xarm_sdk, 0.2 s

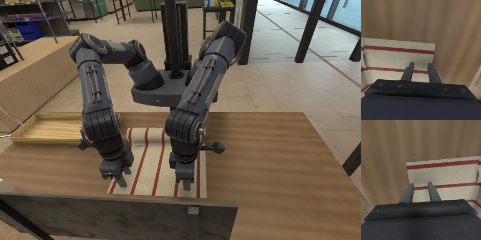R 644 -90 890, -1 0 -100, -100 -1 1, 36. L 642 110 889, -1 0 -100, 100 1 -1, 36. Base. Camera 966 153 1392, -77 -12 -63, -10 99 -7
right.set_servo_cartesian([644.2, -90.3, 889.6, 179.5, 0.0, -89.4])
right.set_gripper_position(280)
left.set_servo_cartesian([642.4, 110.3, 889.1, -179.4, 0.0, 90.4])
left.set_gripper_position(280)
base.move(0.0, 0.0, 0.0)

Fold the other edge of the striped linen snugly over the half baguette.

right.set_servo_cartesian([664.8, -90.1, 872.8, 180.0, -0.1, -89.4])
left.set_servo_cartesian([662.9, 109.5, 871.7, -179.9, -0.1, 90.4])
base.move(0.2, -0.2, 0.0)
